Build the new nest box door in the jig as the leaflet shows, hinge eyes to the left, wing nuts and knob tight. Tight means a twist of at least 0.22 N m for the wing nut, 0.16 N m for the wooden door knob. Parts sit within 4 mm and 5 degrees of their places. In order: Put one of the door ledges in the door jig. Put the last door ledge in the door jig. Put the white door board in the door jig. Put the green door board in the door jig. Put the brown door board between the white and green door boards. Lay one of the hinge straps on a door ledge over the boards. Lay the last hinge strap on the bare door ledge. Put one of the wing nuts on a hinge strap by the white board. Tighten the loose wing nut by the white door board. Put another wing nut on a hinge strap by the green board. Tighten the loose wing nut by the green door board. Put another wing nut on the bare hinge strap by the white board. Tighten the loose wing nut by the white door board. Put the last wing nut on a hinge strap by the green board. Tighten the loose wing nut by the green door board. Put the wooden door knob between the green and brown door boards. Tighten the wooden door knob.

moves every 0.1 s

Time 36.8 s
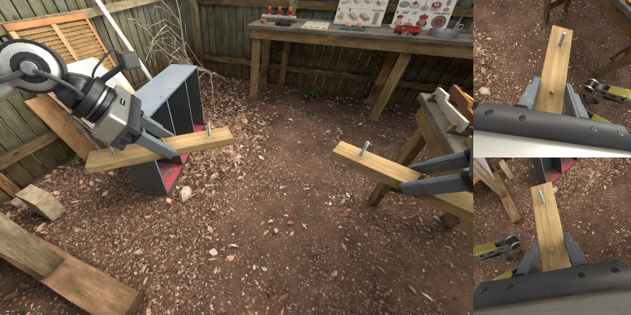C542 R571565308453578542567500574044e627547224 L466565330561577520531500405044e377528274 E512542

B555496412
B555496413
B554496414
B553496415
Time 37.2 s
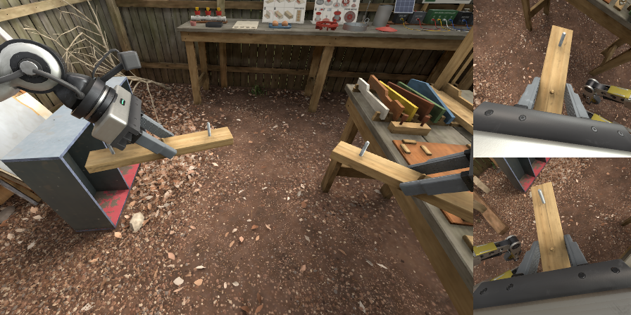C542 R571565308453578542567500574044e627547224 L466565330561577520531500405044e377528274 E512542

B552496416
B552496418
B551496420
B550496421
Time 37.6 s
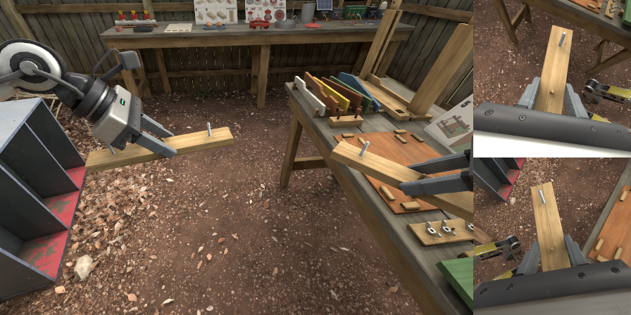C542 R571565308453578542567500574044e627547224 L466565330561577520531500405044e377528274 E512542

B548497423
B546497425
B545497428
B544497430
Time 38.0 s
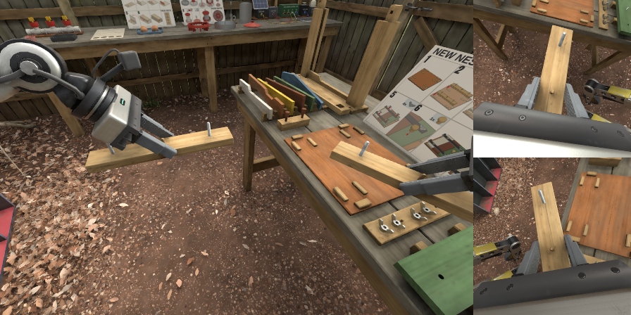C542 R571565308453578542567500574044e627547224 L466565330561577520531500405044e377528274 E512542

B542498433
B540498436
R499499500 B538498439
B537498442
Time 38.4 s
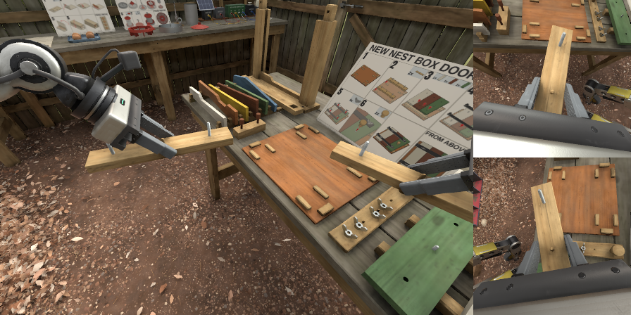C542 R571565308453578542567500574044e627547224 L466565330561577520531500405044e377528274 E512542

B535498445
L499499500 B532498448
B530499452
B528499456
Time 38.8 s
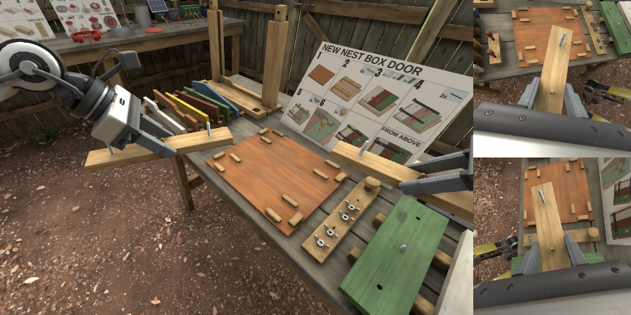C542 R571565308453578542567500574044e626547225 L466565331561577520531500405044e377528274 E512542

B525499460
B523499463
B520499467
B518500471
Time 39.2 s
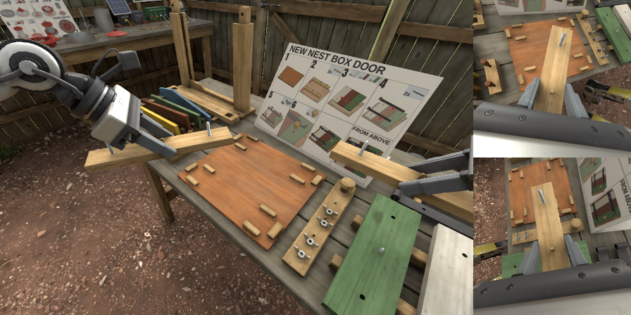C542 R571565308453578542567500574044e627547225 L466565331561577520531500405044e377528273 E512542

B515500476
L499500499 B513500480
B510500484
R499500500 B508500488
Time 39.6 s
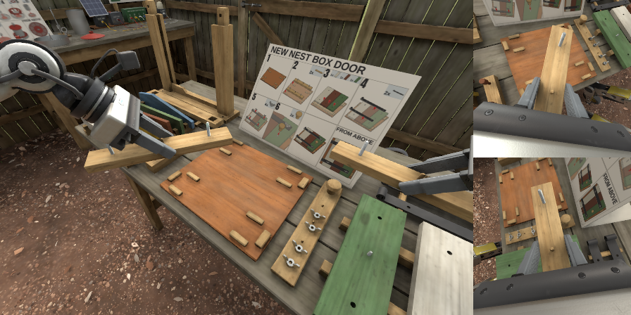C542 R571565308453578542567500574044e626547225 L466565330561577520531500405044e377529273 E512542

B505500492
hold
R500499500
hold
